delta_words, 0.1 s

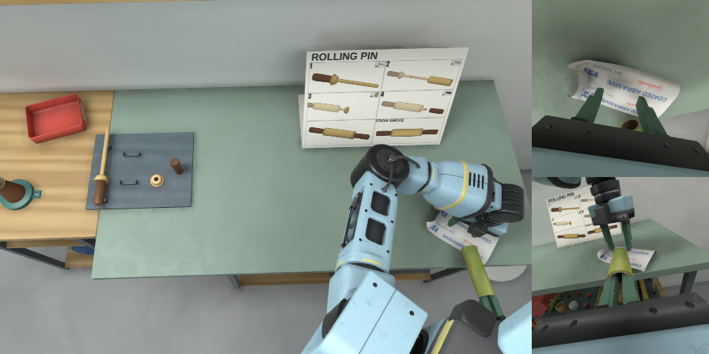R 552 1037 102, -8 19 98, 100 -1 8, 8. L 539 1056 273, 1 100 -1, 89 -1 -45, 56. Base. Camera 1097, 0 93 37, 100 0 0

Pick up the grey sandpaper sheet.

R right 0 tipaway 0 open 14 L right 5 down 18 near 5 cw 5 B500500500
